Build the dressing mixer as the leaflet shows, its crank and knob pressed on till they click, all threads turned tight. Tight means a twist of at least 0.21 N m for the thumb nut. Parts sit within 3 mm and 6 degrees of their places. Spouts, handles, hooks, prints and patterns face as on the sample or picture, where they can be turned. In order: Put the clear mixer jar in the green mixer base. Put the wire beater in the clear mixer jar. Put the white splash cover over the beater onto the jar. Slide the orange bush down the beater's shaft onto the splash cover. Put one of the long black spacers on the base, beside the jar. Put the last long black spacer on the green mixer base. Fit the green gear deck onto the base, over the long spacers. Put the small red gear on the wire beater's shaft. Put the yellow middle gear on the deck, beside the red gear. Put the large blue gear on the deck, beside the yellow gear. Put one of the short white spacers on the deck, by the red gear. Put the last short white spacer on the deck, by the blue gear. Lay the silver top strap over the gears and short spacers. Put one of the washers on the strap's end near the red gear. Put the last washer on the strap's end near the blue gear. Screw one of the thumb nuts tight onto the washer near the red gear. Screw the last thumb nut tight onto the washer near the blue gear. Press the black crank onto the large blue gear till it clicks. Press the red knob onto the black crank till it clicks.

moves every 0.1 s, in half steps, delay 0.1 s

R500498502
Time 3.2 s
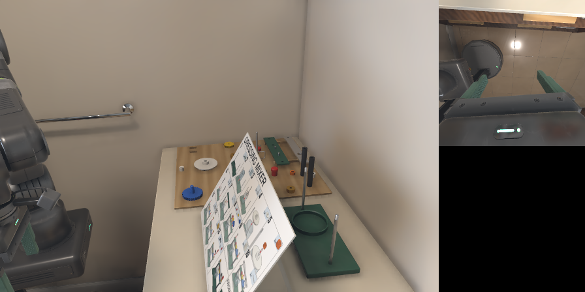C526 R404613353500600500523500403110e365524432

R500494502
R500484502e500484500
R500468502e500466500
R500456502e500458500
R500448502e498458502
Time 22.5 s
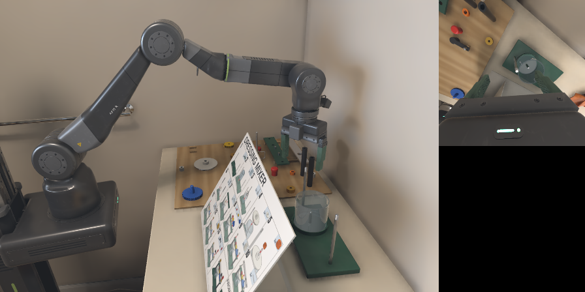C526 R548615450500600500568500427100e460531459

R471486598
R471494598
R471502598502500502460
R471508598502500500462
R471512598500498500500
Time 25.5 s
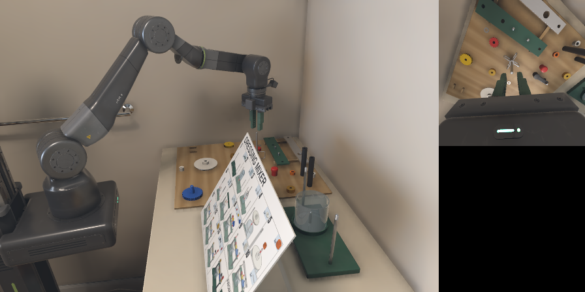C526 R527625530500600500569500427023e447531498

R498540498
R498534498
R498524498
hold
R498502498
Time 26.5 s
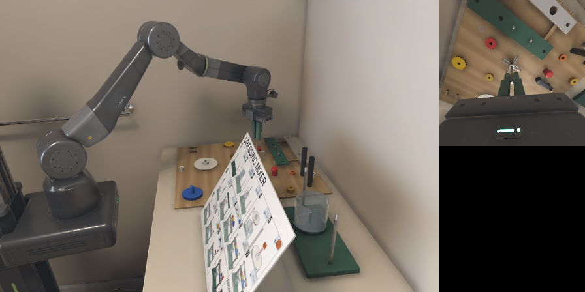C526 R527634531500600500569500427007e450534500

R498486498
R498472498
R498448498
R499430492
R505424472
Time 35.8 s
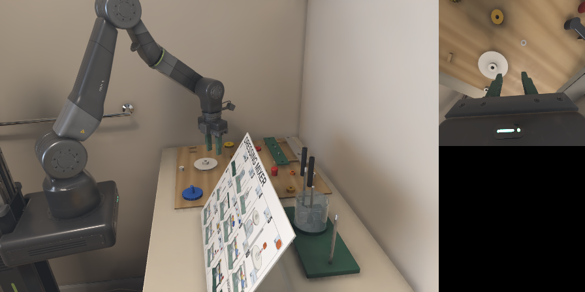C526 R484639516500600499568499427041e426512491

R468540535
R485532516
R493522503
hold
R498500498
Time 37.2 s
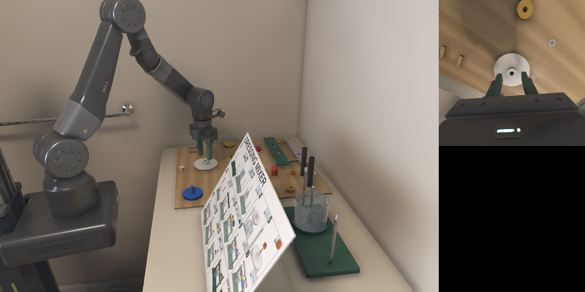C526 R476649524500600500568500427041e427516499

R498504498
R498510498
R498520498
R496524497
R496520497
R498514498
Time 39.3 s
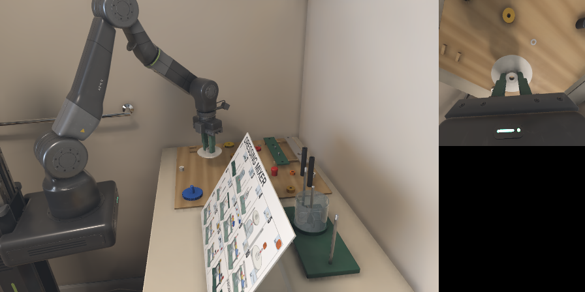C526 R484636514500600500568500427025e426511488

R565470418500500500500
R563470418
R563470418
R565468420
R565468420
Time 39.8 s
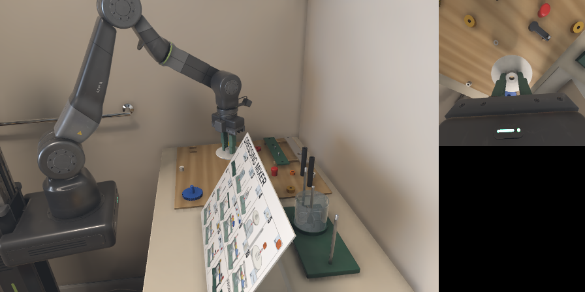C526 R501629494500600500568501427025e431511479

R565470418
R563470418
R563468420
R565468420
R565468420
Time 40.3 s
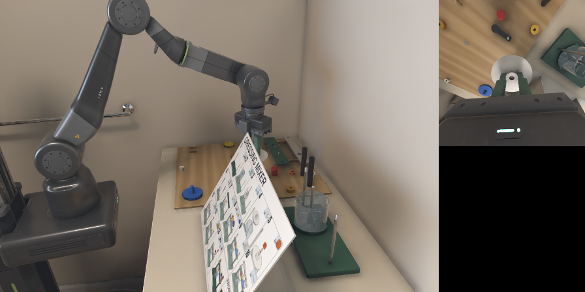C526 R519620472500600500568500427025e440514469

R565470420
R563470420
R563468420
R564468422
R562470424
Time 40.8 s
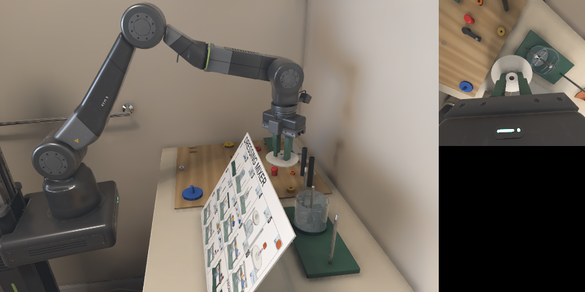C526 R538612449500600500568500427025e451522459

R557474427
R547488441
R534506457
R518518477
R505520493
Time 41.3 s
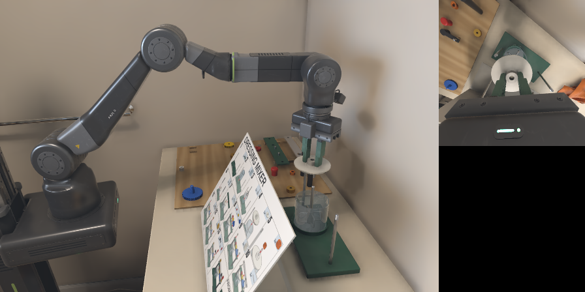C526 R553609431500600500568501427025e464535450

R498512500
hold
R498498502
hold
hold
hold
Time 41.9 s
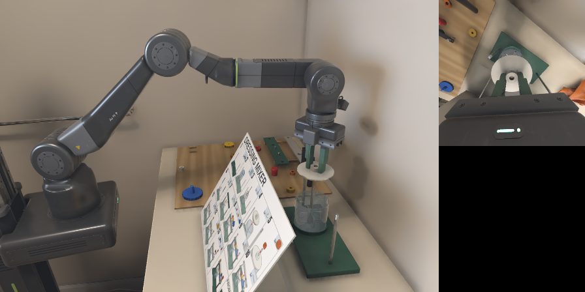C526 R553611430500600500568500427025e464536450

hold
R497498504
hold
R497498504
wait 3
R496506501
R496518501
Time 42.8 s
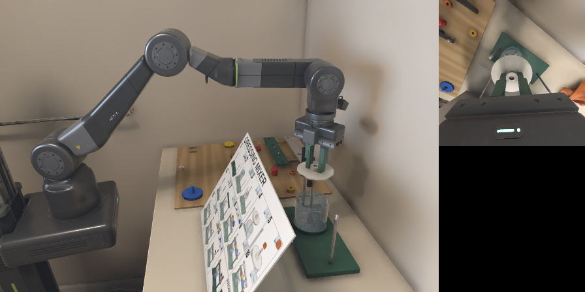C526 R553611431500600500568500427025e464536450

R496532499
R498540500
R498534500
R496524501
R498516502
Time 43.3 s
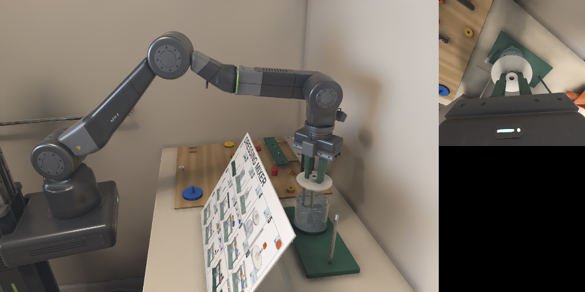C526 R553620431500600500568500427025e466537450

R498516502
R498528502
R498538502
R498540502
R498536500
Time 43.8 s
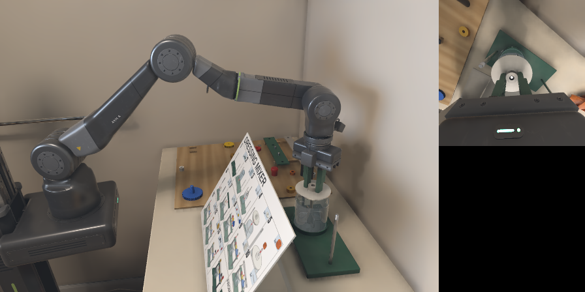C526 R553627431500600500568500427025e467540450

R496526499
R498516502
hold
R498500502
hold
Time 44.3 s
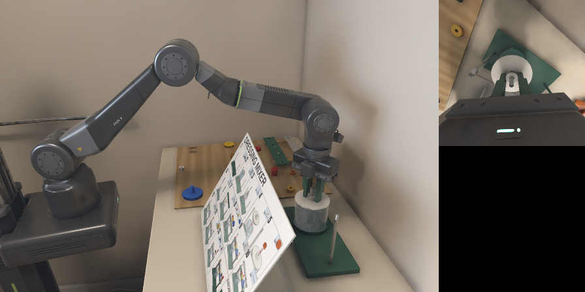C526 R553634431500600500568500427025e469542450

hold
R498498500500500500511
hold
hold
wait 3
R498492502
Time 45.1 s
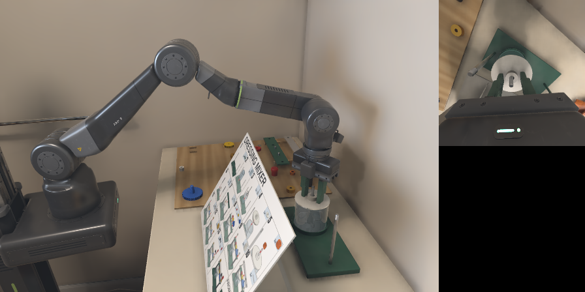C526 R553634430500600500568500427036e469542450

R498480502
R498460502
R496438501
R495420505500496500500
R494408513500492500500
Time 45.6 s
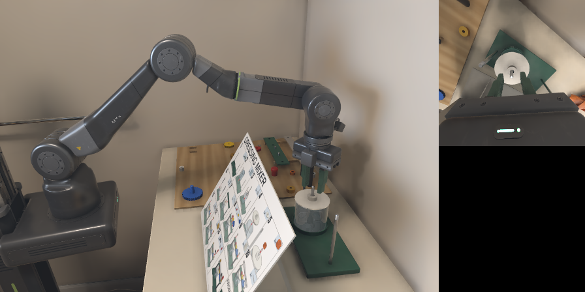C526 R553624431500600500569500427036e467539450

R492418525500486500500
R488440536498478500500
R484466546498470502500
R481488551498466502500
R481506553498466500500
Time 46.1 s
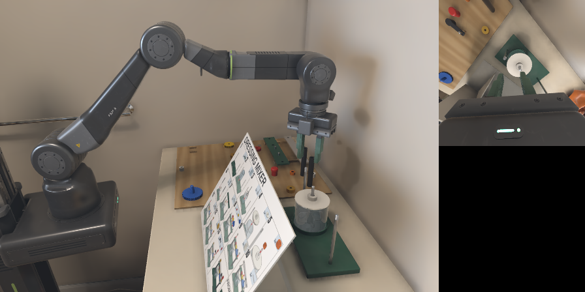C526 R550608439500600499582500443036e461532454

R481516553500466500500
R481524553500464500500
R481528551498464500500
R481530553498464500500
R481534553498466500500
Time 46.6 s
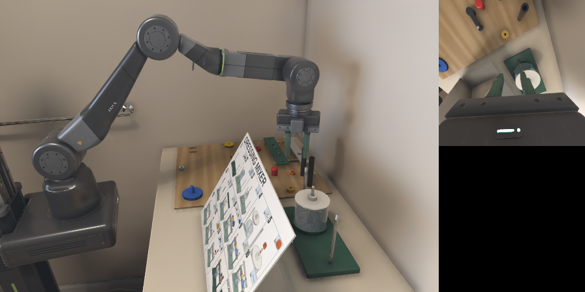C526 R546614454500600497596499473036e457528462

R481534553498466500500
R483532554500464502500
R483532552500464502500
R483534552500466500500
R487532553498466500500
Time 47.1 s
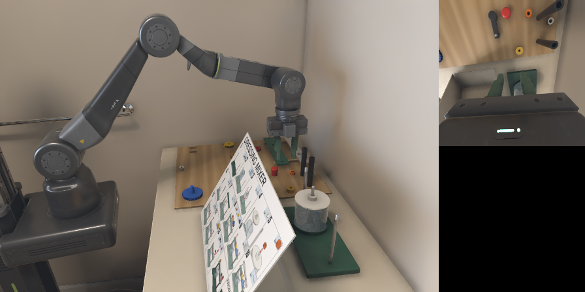C526 R541624470501600496599500510036e456528471

R493532552498464500500
R499532551500464500500
R506530548500466500500
R514530545498466498500
R520530546498464498500
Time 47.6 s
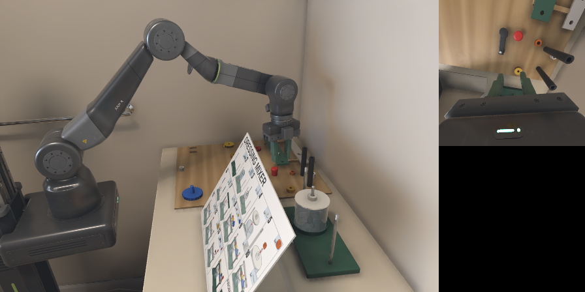C526 R541633483502600495592500540036e458531477

R527528545500466500500
R531528544500466500500
R533528544500464498500
R535528543498464498500
R534532538498470498500
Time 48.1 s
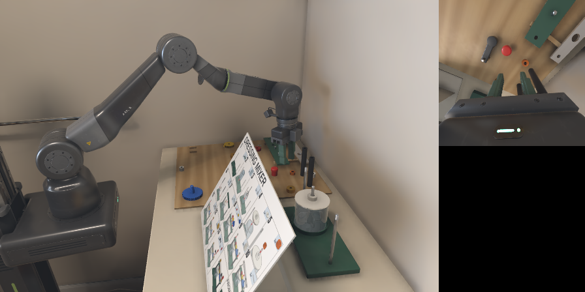C526 R550641495504600495573500568036e464542484

R527540533500474498500
R519540522500482498500
R508532510500492500500
R502520502
hold
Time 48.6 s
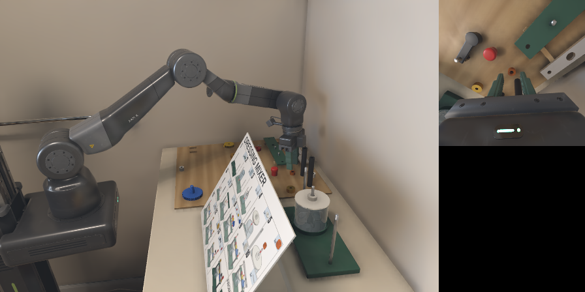C526 R556651502505600495560501580036e469554489

hold
hold
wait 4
R499500496
hold
hold
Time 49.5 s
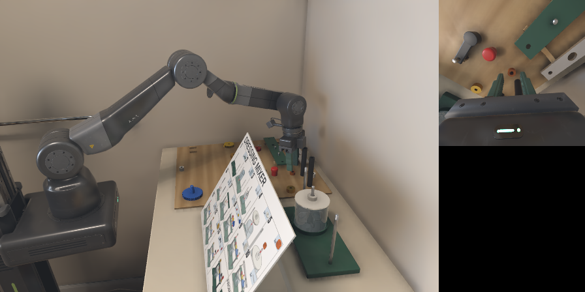C526 R556652502505600495560500580036e470555489

hold
R498502500
R498508498500500498500
R498518498
R500524498
R500522498
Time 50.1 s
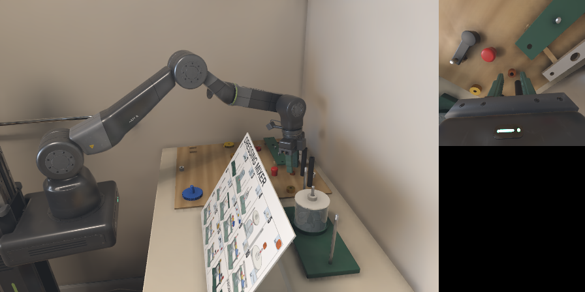C526 R556654501506600496560500580036e470555489

R498512498
R498502500
R498500500
hold
R498498500500500498479
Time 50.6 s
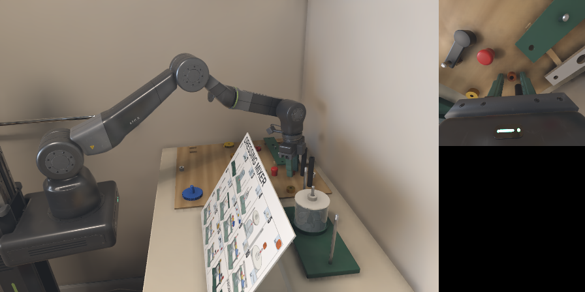C526 R556658501506600496560500580036e471558490

hold
hold
hold
hold
hold
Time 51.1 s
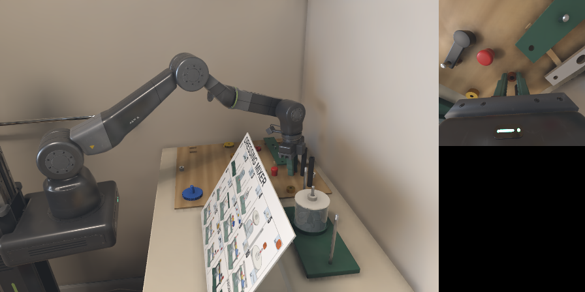C526 R556658502507600496560499580019e471557490

R498496498
R498486498500500500495
R496472497
R491448492500502500500
R483430483500506502500
R468420464500516502500
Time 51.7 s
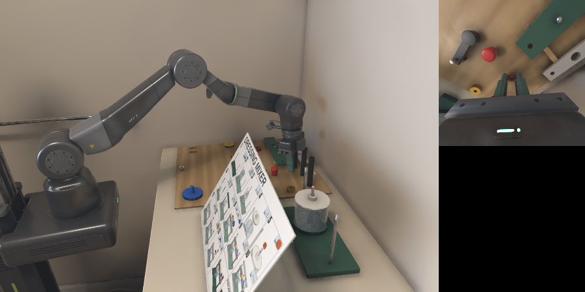C526 R556652501507600496561499580019e469553489

R454422447500522500500
R448426438500526500500
R449430432500528502500
R462432424500528502500
R476436417500528502500
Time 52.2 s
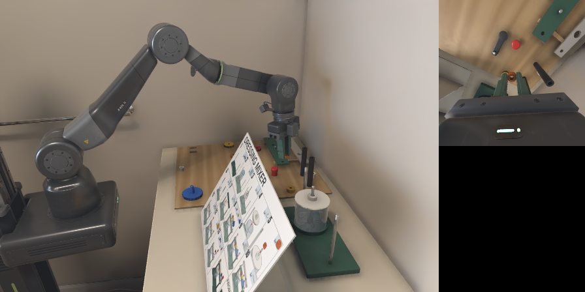C526 R544631487505600495576499565019e458533480

R491444409500528502500
R506450406500528500500
R519456404500528500500
R525460403500526500500
R527464403498526500500
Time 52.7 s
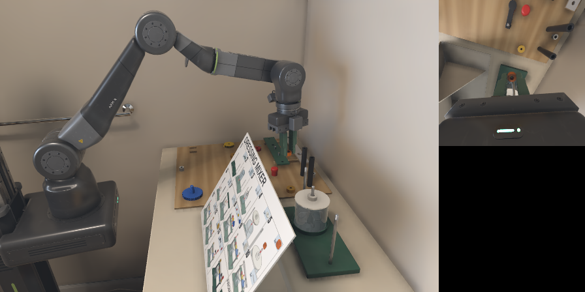C526 R545615459503600494591500540019e456527464

R527464405498526500500
R526470409500526500500
R525482415500524500500
R517510436500518500500
R511534459500510500500
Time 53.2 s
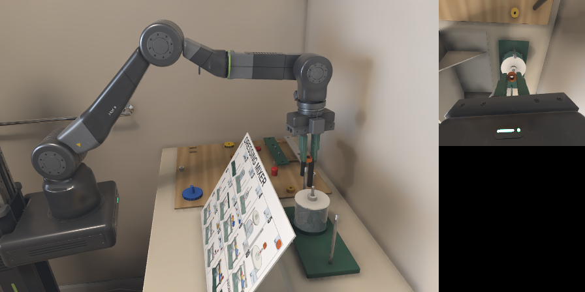C526 R552608436501600493598500519019e461532455

R505536481498504500500
R499526494498502498500
R496514501
hold
hold
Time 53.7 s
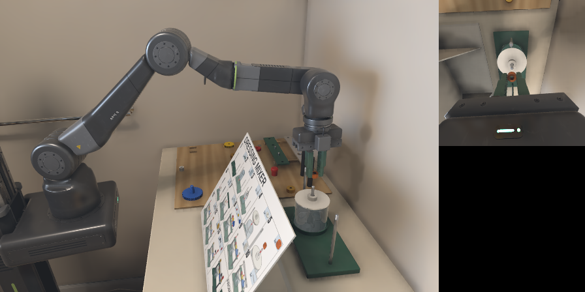C526 R553616430501600493599500514019e464535452

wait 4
R497498504
hold
hold
hold
R498506500
R498516502
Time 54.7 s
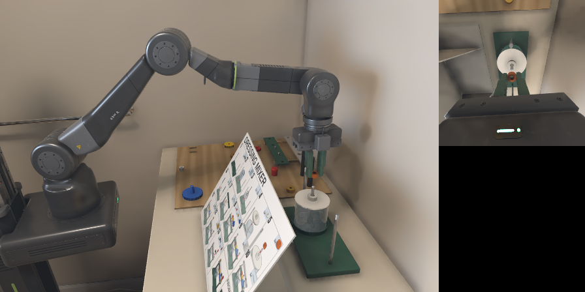C526 R553616431501600493599500514019e464535452

R498526502
R500532502
R500526500
R498516500
R496514501
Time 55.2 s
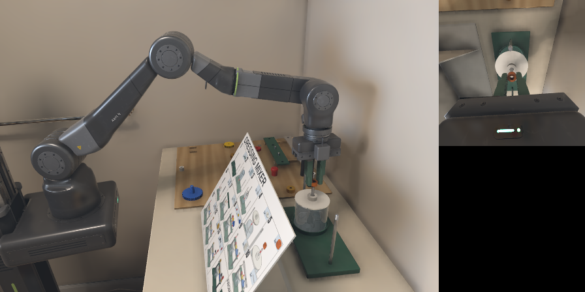C526 R554623431501600493599500514019e466538452

R496518501
R498524502
R498528500
R498522502
R498512502
